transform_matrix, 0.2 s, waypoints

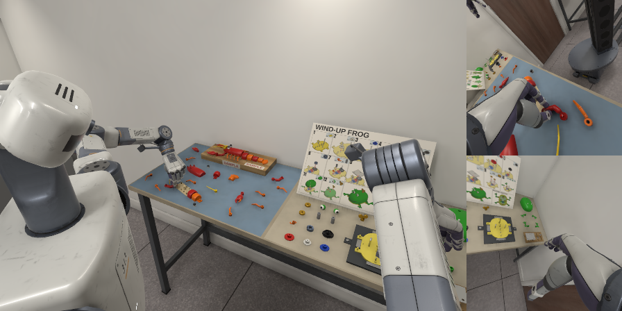R 633 -129 289, 0 0 -100, 100 0 0, 96, tips 15 -12 123, 21 106 124, 4 106 125, -13 107 122, -28 104 102. L 241 636 19, 0 -1 -100, -30 95 -1, 0, tips 15 -35 124, 16 -55 126, 7 -45 65, -10 -43 57, -22 -41 53. Base. Camera 228 -386 685, 24 85 -48, 96 -29 -3
right matrix: 0.000 1.000 0.000 0.633 1.000 0.000 0.000 -0.129 0.000 0.000 -1.000 0.289; gripper: 0.096; thumb: 0.015 -0.012 0.123; index: 0.021 0.106 0.124; middle: 0.004 0.106 0.125; ring: -0.013 0.107 0.122; little: -0.028 0.104 0.102
left matrix: -0.954 -0.301 -0.002 0.241 -0.301 0.954 -0.007 0.636 0.004 -0.007 -1.000 0.019; gripper: 0.000; thumb: 0.015 -0.035 0.124; index: 0.016 -0.055 0.126; middle: 0.007 -0.045 0.065; ring: -0.010 -0.043 0.057; little: -0.022 -0.041 0.053
base: 0.000 0.000 0.000

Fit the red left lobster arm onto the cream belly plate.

right matrix: 0.000 1.000 0.000 0.633 1.000 0.000 0.001 -0.129 0.001 0.000 -1.000 0.289
left gripper: 0.006; thumb: 0.015 -0.030 0.124; index: 0.015 -0.060 0.126; middle: 0.007 -0.045 0.064; little: -0.021 -0.040 0.053
